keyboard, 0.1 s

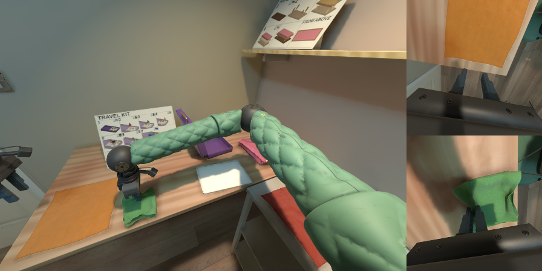R -263 515 335, 0 100 0, 35 0 -94, 7. L -594 392 267, 0 100 0, 32 0 -95, 33. Base. Camera 543, 0 54 84, 100 -1 0

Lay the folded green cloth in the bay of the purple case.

R> d3 r20 s6 x1
